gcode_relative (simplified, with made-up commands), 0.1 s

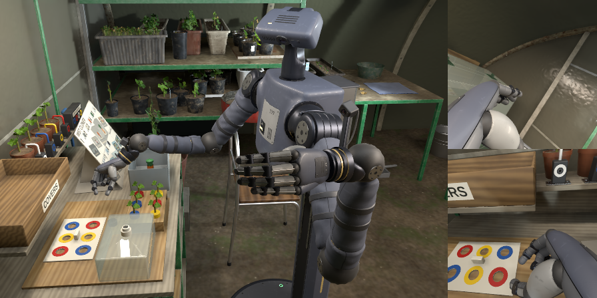R 670 -194 107, 26 61 -75, 92 -38 1, 14, tips 15 26 124, 15 67 125, 6 44 74, -10 40 66, -21 39 59. L 360 487 530, 86 -49 -13, -50 -79 -36, 96, tips 15 12 123, 21 -106 124, 4 -106 125, -13 -107 122, -28 -104 102. Base. Camera 564 1028 828, -25 -87 -43, -96 27 0

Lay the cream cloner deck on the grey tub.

T1 G91 G1 X13.9 Y17.1 Z-7.9 A0.2 B0.2 C2.3 S14.1
